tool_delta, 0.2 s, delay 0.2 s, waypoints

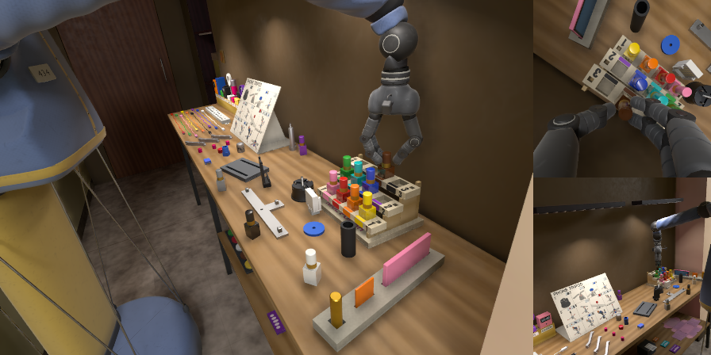R 266 333 708, -3 100 -1, -83 -2 56, 21, tips 0 -22 176, 15 22 177, -15 21 177. Base. Camera 1323, -6 45 89, 99 13 0

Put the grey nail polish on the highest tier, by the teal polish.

R500500498500499499511t500494500i500504501m500505501 B500500500
